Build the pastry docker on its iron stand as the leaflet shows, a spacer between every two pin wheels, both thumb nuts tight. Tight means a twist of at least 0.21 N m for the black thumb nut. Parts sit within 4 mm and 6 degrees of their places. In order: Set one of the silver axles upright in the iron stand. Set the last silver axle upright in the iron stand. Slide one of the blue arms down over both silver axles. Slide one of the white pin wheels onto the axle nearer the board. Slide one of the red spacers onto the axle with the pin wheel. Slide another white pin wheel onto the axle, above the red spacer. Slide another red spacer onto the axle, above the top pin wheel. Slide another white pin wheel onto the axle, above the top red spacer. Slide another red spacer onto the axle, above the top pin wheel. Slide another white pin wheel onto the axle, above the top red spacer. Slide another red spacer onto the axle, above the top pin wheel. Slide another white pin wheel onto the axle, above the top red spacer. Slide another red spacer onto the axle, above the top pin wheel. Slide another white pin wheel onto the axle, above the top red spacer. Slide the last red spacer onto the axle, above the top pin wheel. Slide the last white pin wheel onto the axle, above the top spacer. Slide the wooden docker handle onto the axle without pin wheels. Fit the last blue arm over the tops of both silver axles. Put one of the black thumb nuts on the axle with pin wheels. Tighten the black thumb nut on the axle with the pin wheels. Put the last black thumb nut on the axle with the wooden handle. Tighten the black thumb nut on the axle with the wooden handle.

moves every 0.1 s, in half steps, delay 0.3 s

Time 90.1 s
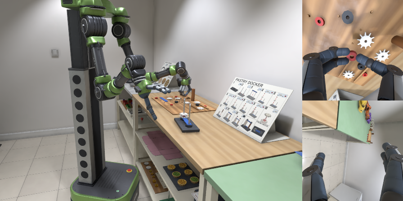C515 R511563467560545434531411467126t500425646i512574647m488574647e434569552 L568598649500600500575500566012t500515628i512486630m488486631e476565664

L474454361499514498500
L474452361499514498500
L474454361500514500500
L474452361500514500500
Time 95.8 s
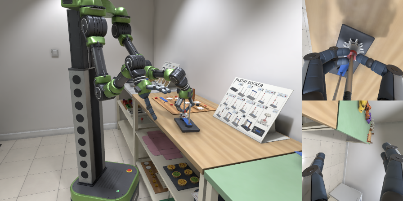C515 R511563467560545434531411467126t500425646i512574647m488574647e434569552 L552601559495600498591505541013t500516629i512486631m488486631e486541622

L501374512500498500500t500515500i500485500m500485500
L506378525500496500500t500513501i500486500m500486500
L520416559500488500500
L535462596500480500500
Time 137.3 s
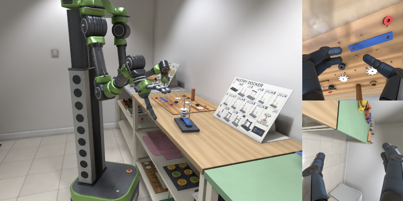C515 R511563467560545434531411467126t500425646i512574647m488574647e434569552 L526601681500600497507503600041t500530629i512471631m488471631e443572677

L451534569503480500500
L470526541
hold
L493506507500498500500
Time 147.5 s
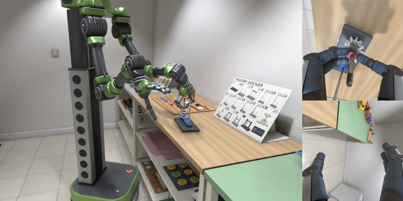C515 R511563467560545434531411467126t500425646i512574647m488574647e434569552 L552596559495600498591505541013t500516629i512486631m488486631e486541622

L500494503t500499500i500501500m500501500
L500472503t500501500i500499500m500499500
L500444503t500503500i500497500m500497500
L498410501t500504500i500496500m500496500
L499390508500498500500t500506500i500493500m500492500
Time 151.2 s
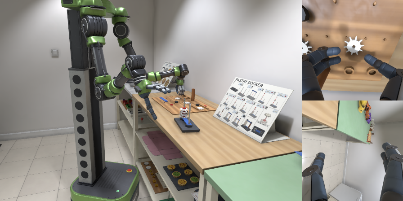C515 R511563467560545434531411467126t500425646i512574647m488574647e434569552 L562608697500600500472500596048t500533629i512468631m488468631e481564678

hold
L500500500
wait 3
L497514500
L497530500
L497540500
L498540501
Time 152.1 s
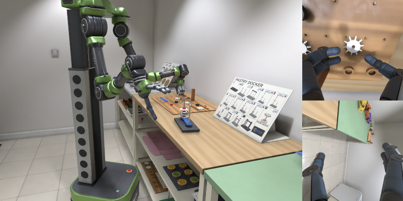C515 R511563467560545434531411467126t500425646i512574647m488574647e434569552 L562609697500600500472500596048t500533629i512468631m488468631e481564678

L498536501
L498530501
L498520501
L498510501
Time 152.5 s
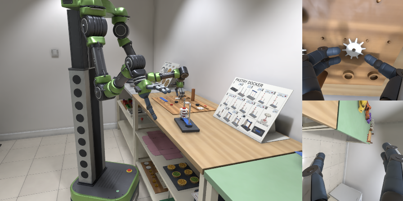C515 R511563467560545434531411467126t500425646i512574647m488574647e434569552 L562614696500600500472500596048t500533629i512468631m488468631e480564678

hold
hold
Lt500496500i500504500m500503499
Lt500495500i500505500m500504499
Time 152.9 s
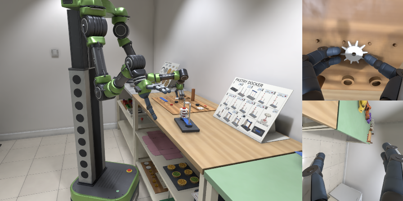C515 R511563467560545434531411467126t500425646i512574647m488574647e434569552 L562618696500600500472500596047t500533629i512468631m488468631e480564678

Li500505500m500505500
Lt500495500i500505500m500505500
Lt500495500i500505500m500505500
Li500505500m500505500
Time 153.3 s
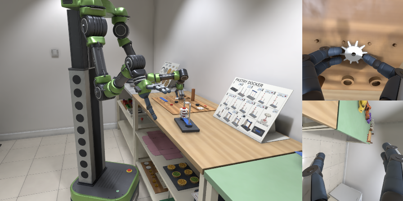C515 R511563467560545434531411467126t500425646i512574647m488574647e434569552 L562618697500600500472500596040t500529629i512472631m488472630e480564678

Lt500496500i500501500m500499500
Lt500495500i500499500m500499500
hold
Lt500495500
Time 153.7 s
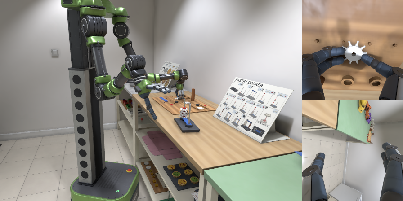C515 R511563467560545434531411467126t500425646i512574647m488574647e434569552 L562618696500600500472500596033t500526629i512476631m488475631e480564678

Lt500495500
Lt500495500
Lt500494500
Lt500498498i500502499m500503499
Lt500497497i500504498m500505498
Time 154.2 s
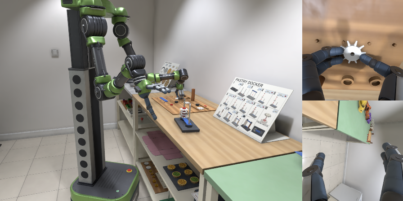C515 R511563467560545434531411467126t500425646i512574647m488574647e434569552 L562617697501600500472500596032t500522630i512474631m488472631e480564678

hold
L497500500m500504499
L498490501i500503500
L497478500
L493454500500504500500
L486432501500510500500
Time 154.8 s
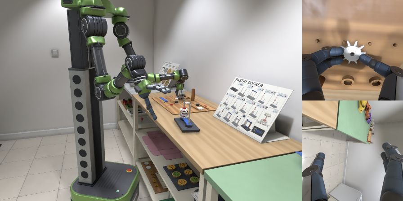C515 R511563467560545434531411467126t500425646i512574647m488574647e434569552 L562617696500600500472500596031t500522629i512474630m488473630e480564678

L468418501503522500500
L453414499503534500500
L440416499504542499500
L433418499504546499500
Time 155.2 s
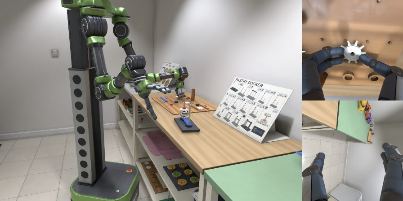C515 R511563467560545434531411467126t500425646i512574647m488574647e434569552 L561611696500600500475500597030t500522629i512475631m488473631e478565678

L433422499504548499500
L433422499506550501500
L433422499506550501500
L431422500506548501500
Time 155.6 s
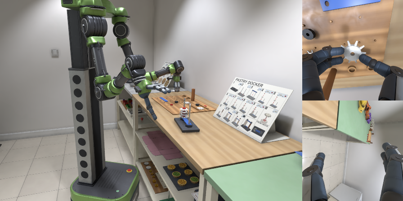C515 R511563467560545434531411467126t500425646i512574647m488574647e434569552 L552597696501600502496498600030t500522629i512475631m488473631e468569677

L431422500504548499500
L431422500504548499500
L433424499504548499500
L436430500504546499500
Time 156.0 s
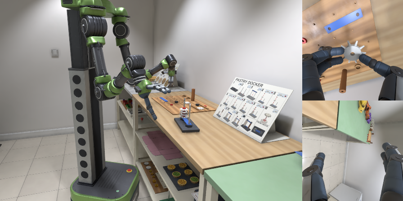C515 R511563467560545434531411467126t500425646i512574647m488574647e434569552 L542585696502600505523495597030t500522629i512475631m488473631e459571677

L446448500504540499500
L456466500503532500500
L471482501503520500500
hold
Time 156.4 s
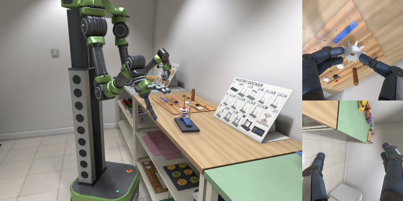C515 R511563467560545434531411467126t500425646i512574647m488574647e434569552 L531573696505600506550492586030t500522629i512475631m488473631e451572677

hold
hold
Lt500498500i500503498
hold
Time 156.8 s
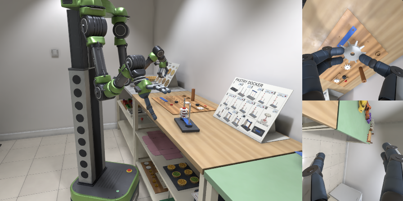C515 R511563467560545434531411467126t500425646i512574647m488574647e434569552 L527570696505600507557491582030t500522629i512475631m488473631e448572677

B501498498
Lt500497499 B505491493
Li500502499m500502499 B511481485
B517471476
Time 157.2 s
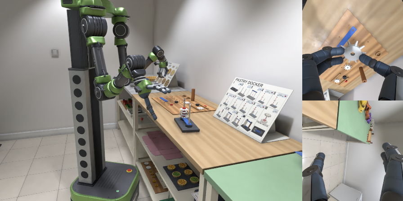C515 R511563467560545434531411467126t500425646i512574647m488574647e434569551 L527570696505600507557491582030t500522629i512476630m488474631e449572677

B521462468
B525454462
L498498494 B529447457
B531442453
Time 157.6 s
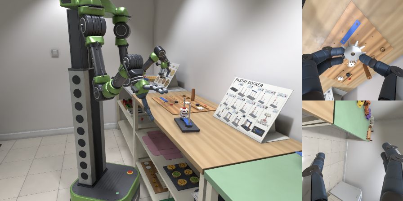C515 R504563450556545431529411465126t500425646i512574647m488574647e433569538 L535571677505600506562492578030t500522629i512475630m488474630e455572663

B532439450
B533438449
B533439450
B532441452
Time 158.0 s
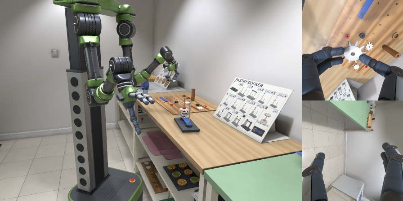C515 R489563418548545425525411462126t500425646i512574647m488574647e427569511 L546571640506600506571492570030t500522629i512475630m488474630e465572631

B529445455
B527451459
B523458465
B518467472
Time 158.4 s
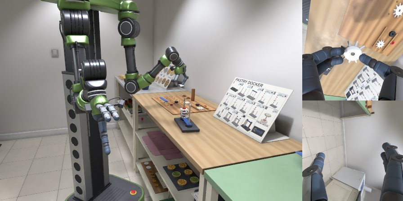C515 R463564377536545418518411458126t500425646i512574647m488574647e417569483 L553570588507600505581491559030t500522629i512475630m488474630e472572597

B513476480
B508487489
hold
hold
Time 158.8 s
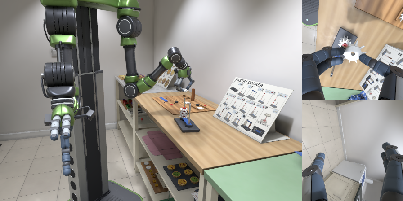C515 R447564359529546416515411457126t500425646i512574647m488574647e410569467 L553570562507600505585491552030t500522629i512475630m488474630e473572576

hold
hold
hold
hold
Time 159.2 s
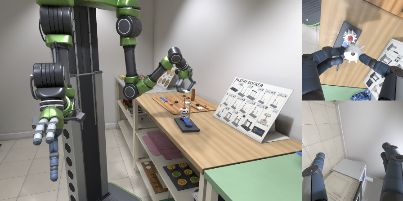C515 R445563358528545415515411457126t500425646i512574647m488574647e409569466 L553571559507600504586492551030t500522629i512475630m488474630e474572574

hold
hold
hold
hold
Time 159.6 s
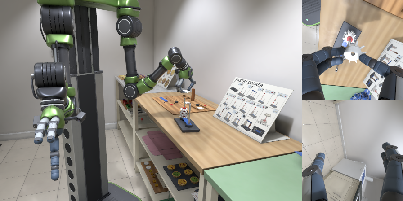C515 R444563357528545415515411457126t500425646i512574647m488574647e409569466 L553570558507600505586491551030t500522629i512475630m488474630e474572574

hold
hold
L496516498
L493532497
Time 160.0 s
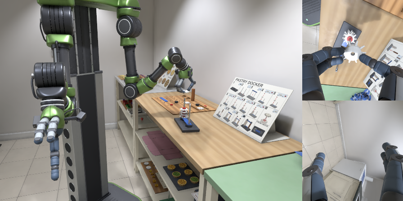C515 R445563357528545415515411457126t500425646i512574647m488574647e409569466 L553571559507600504586491551030t500522629i512475630m488474630e474572574

L490544497500502500500
L492542499
L494530499
hold
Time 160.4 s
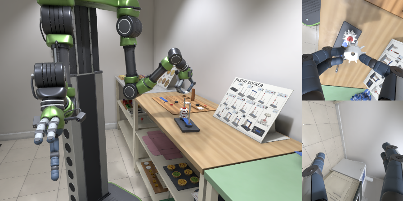C515 R445563357528545415515411457126t500425646i512574647m488574647e409569466 L553573558507600504586491551030t500522629i512475630m488474630e471572575

hold
hold
hold
L500500503
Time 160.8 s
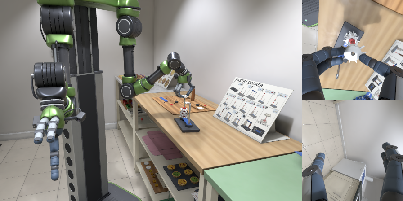C515 R444563357528545415515411457126t500425646i512574647m488574647e409569466 L552578558507600505586491550030t500522629i512475630m488474630e468572577

L501502504
L504506505
L504510505
L502512503
L500512503
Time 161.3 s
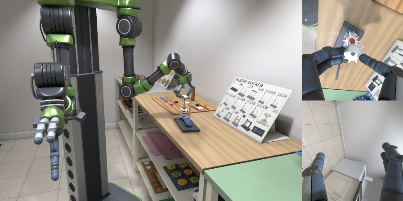C515 R444563357528545415515411457126t500425646i512574647m488574647e409569466 L553579558508600504586491550030t500522629i512475630m488474630e468572577

L498510501
L497510500
L497512500
L497512500
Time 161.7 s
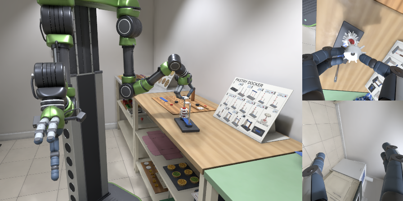C515 R445563357528545415515411457126t500425646i512574647m488574647e409569466 L553580558507600504586491550030t500522629i512475630m488474630e467572577

L497514500
L497514500
L498514501
hold
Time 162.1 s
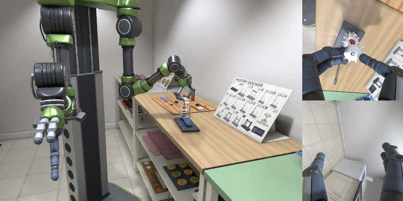C515 R445563357528545415515411457126t500425646i512574647m488574647e409569466 L553583558507600504586491550030t500522629i512475630m488474630e466572578

hold
hold
L498500501
hold
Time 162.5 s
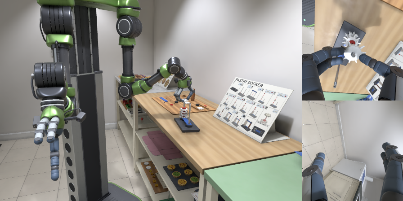C515 R445563357528545415515411457126t500425646i512574647m488574647e409569466 L553584557507600504586491550030t500522629i512475630m488474630e465572578

hold
L501520504494500509500
L502540506489500515500
L502556506
L501556504494500509500
L500542503
hold
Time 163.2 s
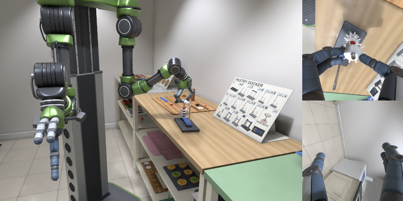C515 R444563357528545415515411457126t500425646i512574647m488574647e409569466 L553588558503600501586497550030t500522629i512475630m488474630e465572578

hold
hold
hold
L498498501t500499500i500501500m500501500
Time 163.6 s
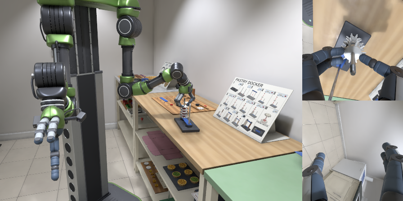C515 R444563357528545415515411457126t500425646i512574647m488574647e409569466 L553594558500600500586500550030t500522629i512475630m488474630e464572578

L498494501t500500501i500501500m500501500
L498474501t500502500i500498500m500498500
L500448503t500503500i500497500m500497500
L500414503t500504499i500495500m500495500
L499396508500496500500t500506500i500497500m500498500
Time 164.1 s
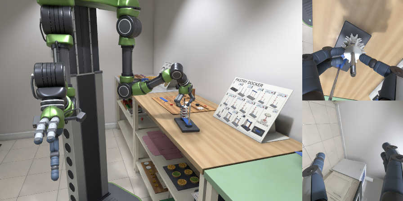C515 R445563357528545415515411457126t500425646i512574647m488574647e409569466 L553594558500600500586500550031t500523630i512475630m488473630e464572578

L494412536500486500500m500501500
L491444570498472501500m500501500
L486486601500460503500m500501500
L484516618498454501500
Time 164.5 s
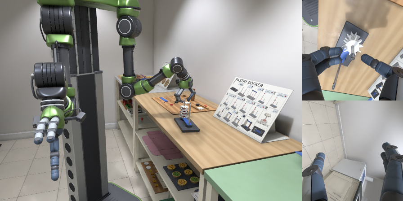C515 R444563357528545415515411457126t500425646i512574647m488574647e409569466 L553581558501600500586500551040t500528629i512471630m488470631e470572576

L482534626501452502500
L481542627500450500500
L483544628500450500500
L482546626500450500500
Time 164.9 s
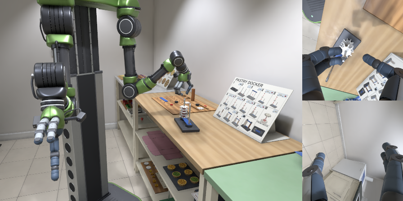C515 R445563357528545415515411457126t500425646i512574647m488574647e409569466 L551579573500600499574501568041t500530630i512471630m488471631e468572577

L483548628503450500500
L482548629503450500500
L482548629503450500500
L482546629500448500500
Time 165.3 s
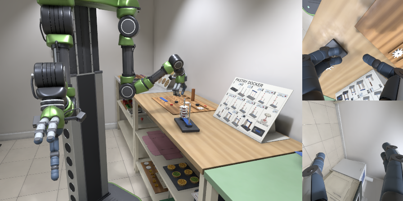C515 R444563357528545415515411457126t500425646i512574647m488574647e409569466 L549585593500600498553502585041t500530630i512471630m488471631e464572576

L482546629500450500500
L483546628500448500500
L483546628503450500500
L483546628503450500500
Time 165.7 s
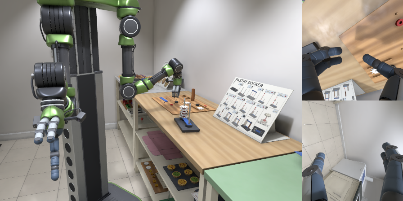C515 R445563357528545415515411457126t500425646i512574647m488574647e409569466 L546593613500600498528502596041t500530630i512471630m488471631e466572576

L482546626503450500500
L483546620501454502500
L487544598501462502500
L491542573501472502500
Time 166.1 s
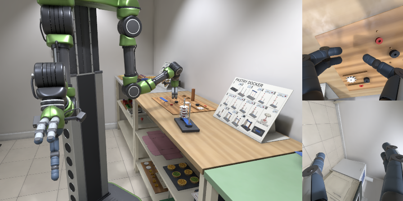C515 R445563357528545415515411457126t500425646i512574647m488574647e409569466 L543600632500600497501503600041t500530630i512471630m488471631e472572578

L493530542
L497518520502492499500
hold
hold
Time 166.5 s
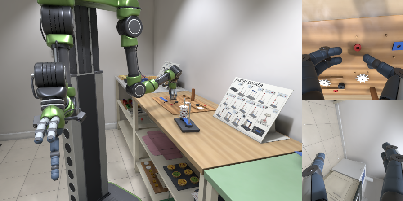C515 R445563357528545415515411457126t500425646i512574647m488574647e409569466 L542607647500600497480503598041t500530630i512471630m488471631e477571583

hold
L498516501t500496500i500504500m500504500
L500532503t500495500i500505500m500505500
L498542501t500495500i500505500m500505500
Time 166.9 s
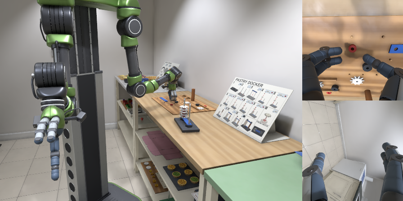C515 R445563357528545415515411457126t500425646i512574647m488574647e409569466 L541609649501600498478502598041t500530630i512471630m488471631e477571583

L500542500t500498499i500501500m500501500
L500538500t500496498i500503499m500503499
L500532500t500499500i500501500m500501500
L498522501t500500501
